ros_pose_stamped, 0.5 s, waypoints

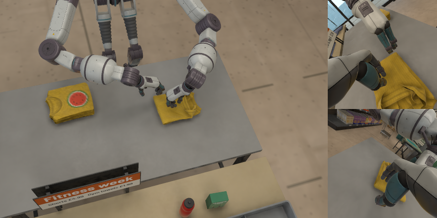R 693 31 93, 0 1 -100, 0 100 1, 62, tips 21 17 153, 30 99 154, 6 99 154. L 786 160 86, -1 21 -98, 0 98 21, 6, tips 21 -45 153, 30 -71 155, 6 -71 154. Base. Camera 1715 -312 1795, -46 20 -87, 27 96 7
right_pose: {position: {x: 0.6933, y: 0.0306, z: 0.0926}, orientation: {x: -0.002, y: 1.000, z: 0.005, w: 0.002}}
right_gripper: {position: 0.0618}
right_thumb: {thumb_x: 0.0212, thumb_y: 0.0171, thumb_z: 0.1533}
right_index: {index_x: 0.0297, index_y: 0.0993, index_z: 0.1544}
right_middle: {middle_x: 0.0060, middle_y: 0.0993, middle_z: 0.1544}
left_pose: {position: {x: 0.7859, y: 0.1596, z: 0.0863}, orientation: {x: 0.000, y: -0.994, z: -0.106, w: 0.004}}
left_gripper: {position: 0.0062}
left_thumb: {thumb_x: 0.0214, thumb_y: -0.0445, thumb_z: 0.1531}
left_index: {index_x: 0.0298, index_y: -0.0710, index_z: 0.1547}
left_middle: {middle_x: 0.0058, middle_y: -0.0713, middle_z: 0.1545}
base: {forward: 0.0000, left: 0.0000, turn_left: 0.000}

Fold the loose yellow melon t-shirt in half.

right_pose: {position: {x: 0.6932, y: 0.0306, z: 0.0927}, orientation: {x: -0.002, y: 1.000, z: 0.005, w: 0.002}}
right_gripper: {position: 0.0617}
right_thumb: {thumb_x: 0.0212, thumb_y: 0.0173, thumb_z: 0.1534}
right_index: {index_x: 0.0297, index_y: 0.0995, index_z: 0.1544}
right_middle: {middle_x: 0.0059, middle_y: 0.0991, middle_z: 0.1544}
left_pose: {position: {x: 0.7820, y: 0.1624, z: 0.0782}, orientation: {x: 0.000, y: -0.996, z: -0.092, w: 0.004}}
left_gripper: {position: 0.0060}
left_thumb: {thumb_x: 0.0213, thumb_y: -0.0449, thumb_z: 0.1537}
left_middle: {middle_x: 0.0058, middle_y: -0.0715, middle_z: 0.1546}
